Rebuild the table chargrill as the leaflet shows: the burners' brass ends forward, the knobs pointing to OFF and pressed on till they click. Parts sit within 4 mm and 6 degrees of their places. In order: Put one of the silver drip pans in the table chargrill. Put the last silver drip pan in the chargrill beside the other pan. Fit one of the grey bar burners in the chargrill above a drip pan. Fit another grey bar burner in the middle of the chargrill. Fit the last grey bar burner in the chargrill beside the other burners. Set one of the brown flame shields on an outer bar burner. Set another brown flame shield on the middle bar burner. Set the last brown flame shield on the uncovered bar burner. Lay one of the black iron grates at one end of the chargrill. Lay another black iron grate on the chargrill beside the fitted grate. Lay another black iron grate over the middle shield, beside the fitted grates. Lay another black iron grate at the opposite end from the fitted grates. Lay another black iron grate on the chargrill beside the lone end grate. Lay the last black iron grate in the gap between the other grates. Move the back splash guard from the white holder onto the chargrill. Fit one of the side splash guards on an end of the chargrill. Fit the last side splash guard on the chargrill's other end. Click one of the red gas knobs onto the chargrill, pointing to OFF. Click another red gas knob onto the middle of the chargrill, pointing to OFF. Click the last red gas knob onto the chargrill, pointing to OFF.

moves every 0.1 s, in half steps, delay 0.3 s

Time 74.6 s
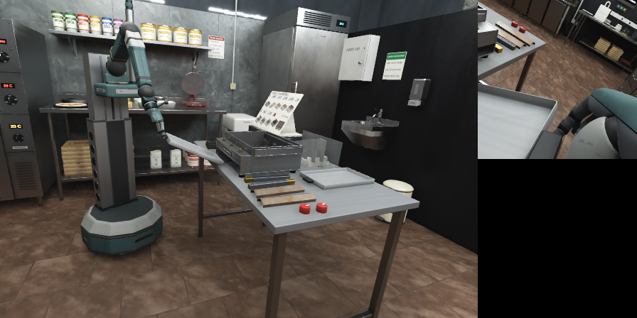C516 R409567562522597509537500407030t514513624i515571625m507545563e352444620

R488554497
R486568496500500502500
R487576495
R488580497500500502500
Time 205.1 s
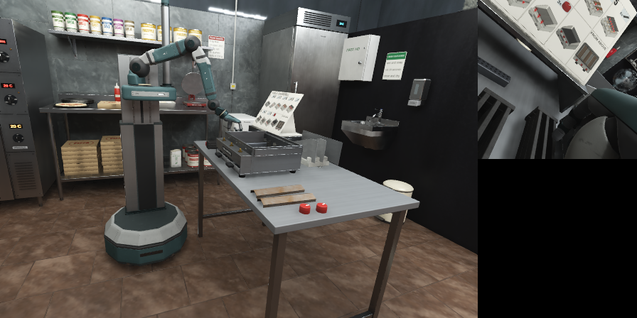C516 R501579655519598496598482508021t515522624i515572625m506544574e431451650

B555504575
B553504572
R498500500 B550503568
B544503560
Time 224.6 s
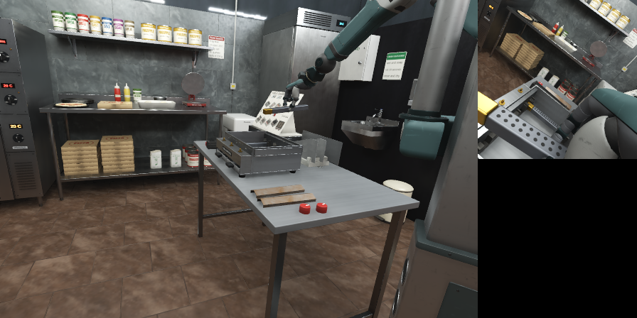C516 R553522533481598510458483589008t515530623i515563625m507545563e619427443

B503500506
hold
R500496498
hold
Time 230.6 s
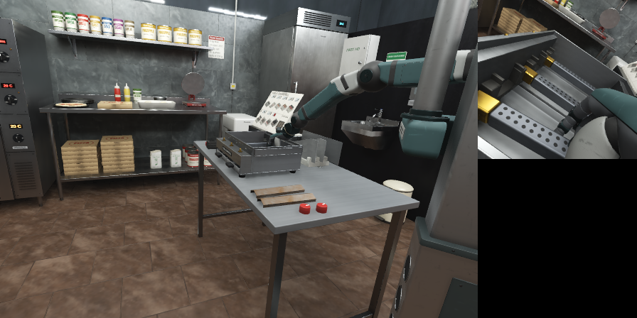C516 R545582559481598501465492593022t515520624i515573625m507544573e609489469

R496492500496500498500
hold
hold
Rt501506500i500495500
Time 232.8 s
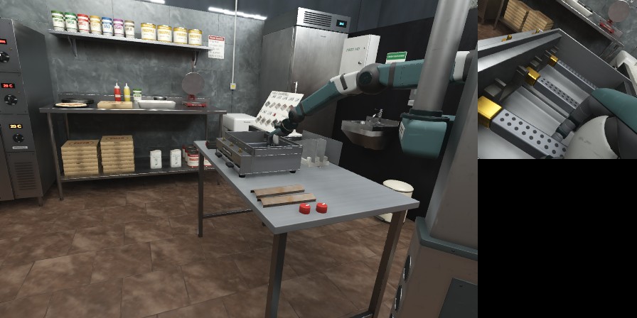C516 R544580559485599496463498593007t515531624i515564625m507544567e609490469

R502496498
R500498498t503527489m500501499
R500502500
R500506500
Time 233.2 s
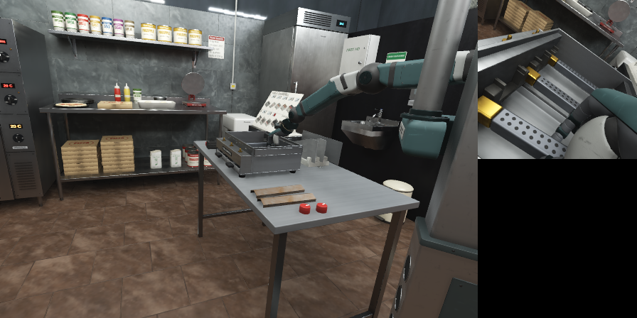C516 R544580559485599496463498593007t515531624i515564625m507544564e609490469

R502506500
R502504498
hold
hold
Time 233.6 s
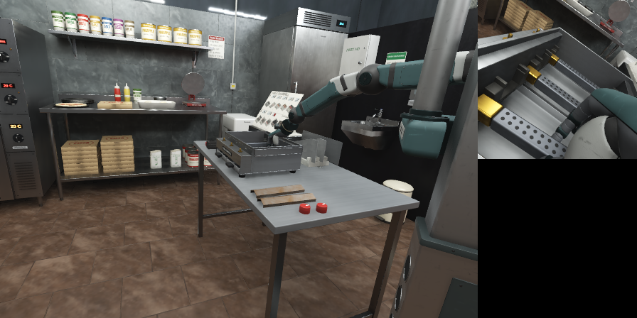C516 R544581559485599496463498593008t515531624i515564625m507545563e609491469

hold
hold
hold
R502496500
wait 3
R502504498
R500508500
R500512500
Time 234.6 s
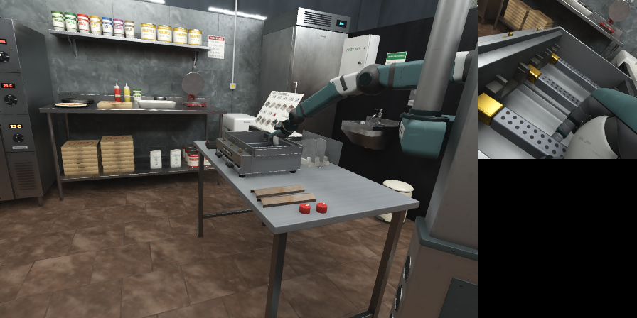C516 R544581559485599496463498593008t515531624i515564625m507545563e609491469

R502510500
R502504500
hold
hold
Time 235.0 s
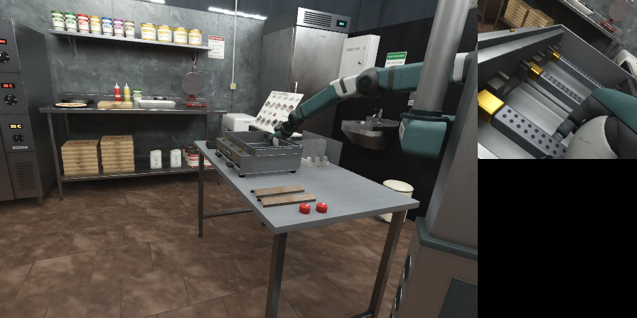C516 R544583559485599496463498593008t515531624i515564625m507545563e609493469

Rt501514496i502485496
Rt500499500i500499500
Rt500498500i500502500
R502500500t500496500i500503500
Rt500494500i500505500m500500502
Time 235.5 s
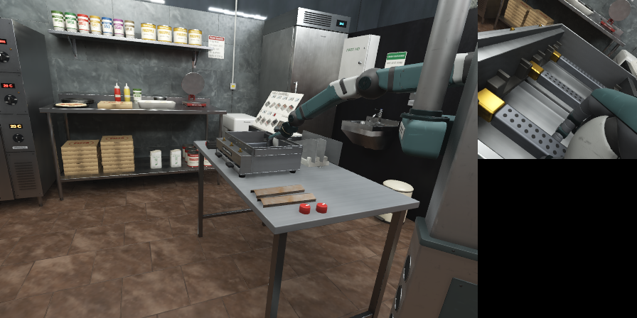C516 R544584559485599496463498593008t515531624i515564625m507545563e609494469

Rt500494500i500505500m500499506
Rt500497501i500502500
Rm499500506
Rm499500506
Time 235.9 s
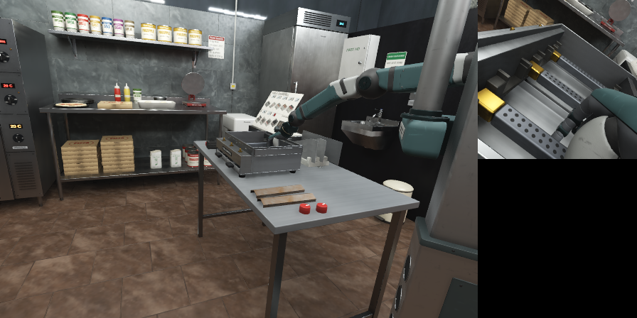C516 R544584559485599496463498593014t515527624i515568625m507545563e609494469

Rm500500502
Rm500500502
Rm500500502
hold
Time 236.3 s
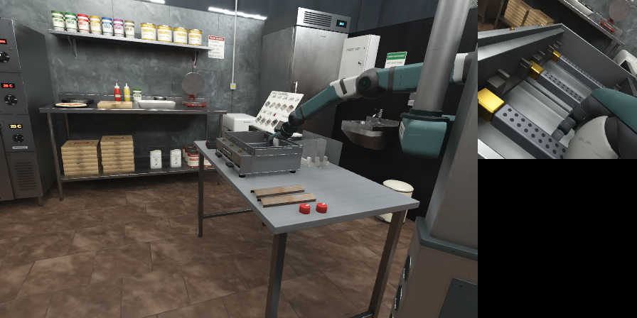C516 R544584559485599496463498593018t515524625i515571625m506544571e609494469

hold
hold
R500500500
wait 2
R500478500
R500452500
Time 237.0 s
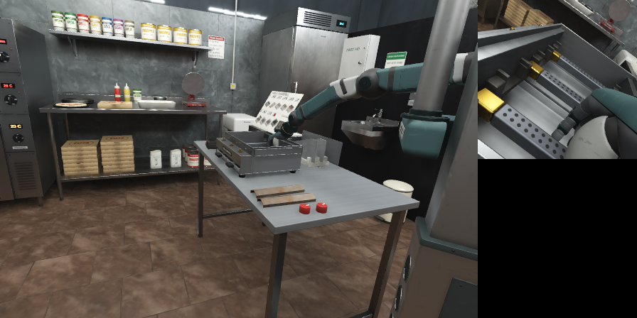C516 R544584559485599496463498593018t515524625i515570626m506544574e609494469

R502426500
R510416503t500495500i500504500
R542428519498506498500t500494500i500505500
R575448534498512498500t500496500i500504500
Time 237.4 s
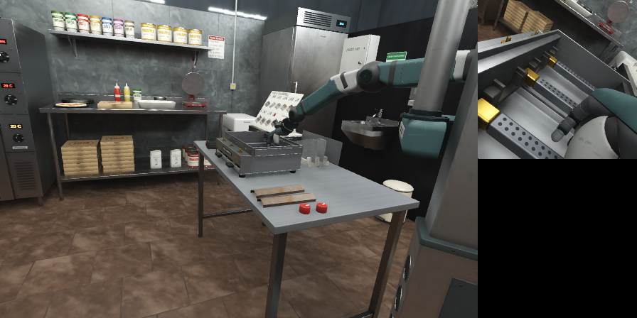C516 R544577559485599496463498593018t515524625i515570626m506544574e609489469

R592462542498514500500t500492500i500508500
R594466542498514498500t500496500i500504500
R588470538498514498500t500490500i500509500
R579472535500512500500t500496500i500503500
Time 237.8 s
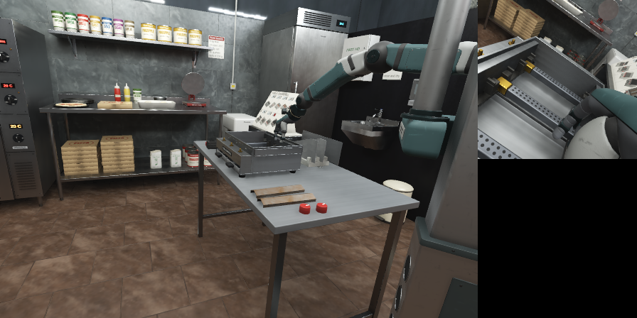C516 R555563564485599497468498595025t515519625i515575626m506544574e613474470

R561478529500510500500t500492500i500507500
R544486519
R523492511500502498500
hold
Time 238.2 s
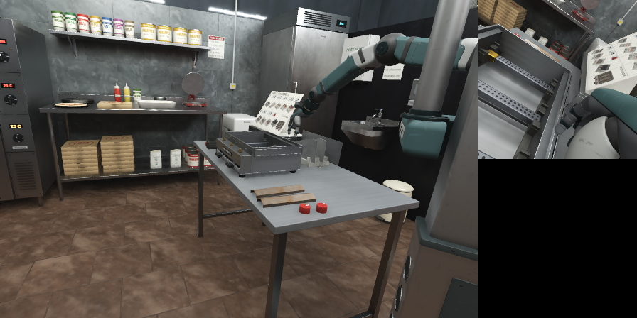C516 R572557572485599498478499598038t515511625i515583626m506544574e621467473

R502500500
hold
R502500500
B492500508
B478500521
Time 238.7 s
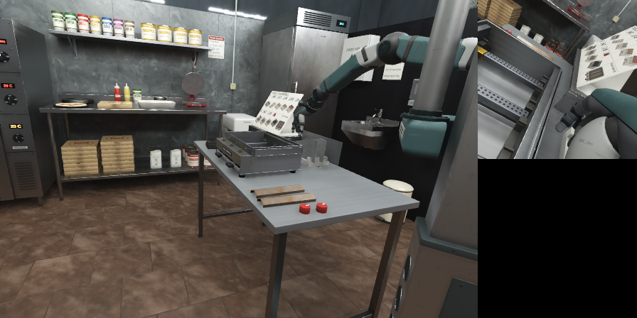C516 R576556574486599498479499598045t515506625i515587626m506544574e623466474

R495498493500500500500 B463499535
R493494491 B452498547
R498496496 B445497553
R502498500 B442497555
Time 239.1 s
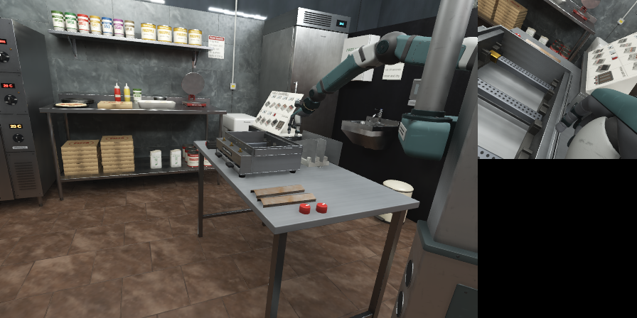C516 R567556566486599497476500597045t515506625i515587626m506544574e619466470

B445497552
B451498546
B461499535
B475499523
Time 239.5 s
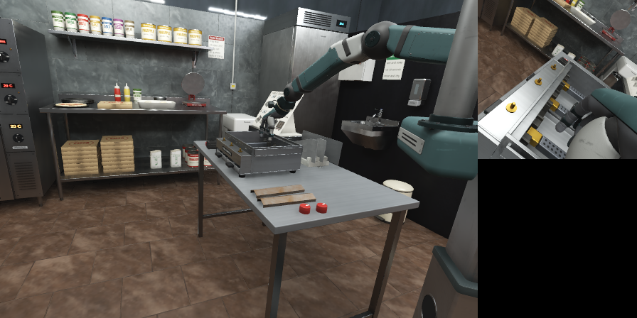C516 R528556529487599495461499592045t515506625i515587626m506544574e597466444

R504502504
R504502504
hold
R500500500
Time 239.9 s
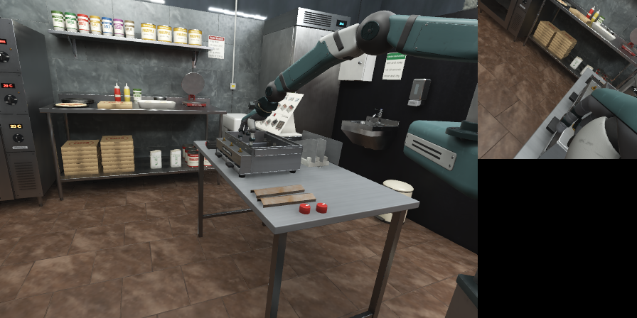C516 R508555503487599494452499588045t515506625i515587626m506544574e583466423

hold
hold
hold
hold
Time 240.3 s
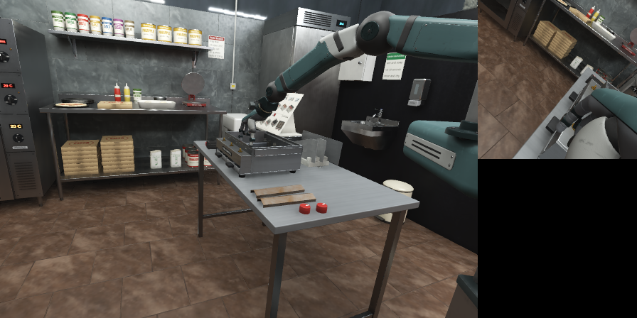C516 R509556504487599494452499588045t515506625i515587626m506544574e583466422

hold
R517514496500502500500
R537530494500504500500
R553544490500506500500
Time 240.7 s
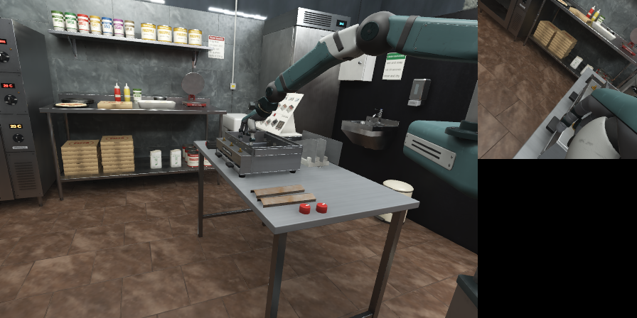C516 R509556505487599494452499588045t515506625i515587626m506544574e583466422

R566554485500506500500
R575560480500506500500
R579560476500508498500
R581556473498508498500
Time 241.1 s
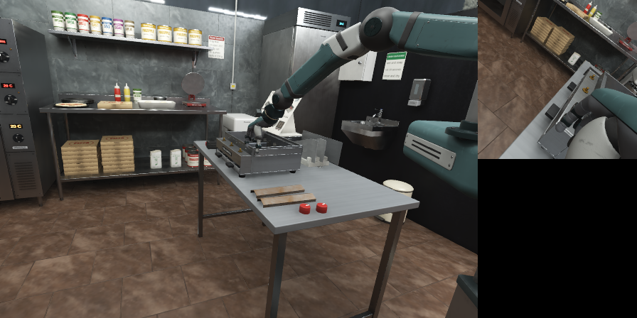C516 R518563503487599494455499589045t515506625i515587626m506544574e585464423

R580552468498508498500
R570554469500506500500
R555554476500504500500
R534548486
